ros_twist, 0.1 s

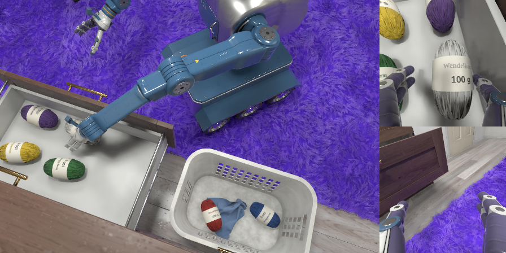R 627 -232 481, 86 20 -48, 14 -98 -16, 126, tips 0 -75 146, 12 74 147, -12 74 147. L 794 139 428, 36 -39 -85, -83 -56 -9, 107, tips 0 63 145, 12 -61 147, -12 -61 147. Camera 574 670 1512, -16 -32 -93, -90 44 0

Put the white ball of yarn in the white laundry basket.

right_twist: {linear: {x: 0.000, y: 0.000, z: 0.000}, angular: {x: 0.00, y: 0.00, z: 0.00}}
right_gripper: {position: 0.126}
right_thumb: {thumb_x: 0.000, thumb_y: 0.000, thumb_z: 0.000}
right_index: {index_x: 0.000, index_y: 0.000, index_z: 0.000}
right_middle: {middle_x: 0.000, middle_y: 0.000, middle_z: 0.000}
left_twist: {linear: {x: 0.008, y: -0.028, z: -0.059}, angular: {x: 0.00, y: 0.00, z: 0.00}}
left_gripper: {position: 0.102}
left_thumb: {thumb_x: 0.000, thumb_y: 0.000, thumb_z: 0.000}
left_index: {index_x: 0.000, index_y: 0.015, index_z: 0.000}
left_middle: {middle_x: 0.000, middle_y: 0.015, middle_z: 0.000}
